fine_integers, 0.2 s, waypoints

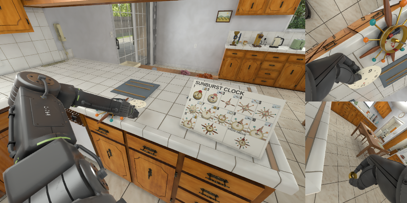R 742 -202 107, 0 0 -100, 95 -32 0, 8, tips 13 26 104, 12 55 106, 5 38 53, -9 36 47, -18 35 42. L 454 611 119, 82 57 -9, 7 6 100, 0, tips 13 -34 104, 20 -44 106, 5 -44 105, -8 -33 51, -17 -32 46. Base. Head 48 33. Camera 114 68 570, 56 62 -54, 74 -67 0
74183,-20178,10697,25484,18366,-6,791,1338,2588,10416,1240,5522,10580,547,3755,5256,-873,3585,4700,-1849,3499,4234,45384,61127,11925,8910,17247,15730,0,1250,-3351,10440,1995,-4383,10563,495,-4427,10520,-815,-3348,5136,-1723,-3232,4612,0,0,0,8325,5708

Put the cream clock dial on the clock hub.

74188,-20242,10667,25481,18364,38,0,1492,4102,9906,1530,3867,10076,544,3764,5259,-807,3437,4780,-1817,3501,4223,44882,64289,12425,7446,18777,16819,0,1469,-5118,9696,1748,-3424,10169,439,-3574,10070,-830,-3375,5166,-1771,-3321,4644,-4,-95,9,8158,5738
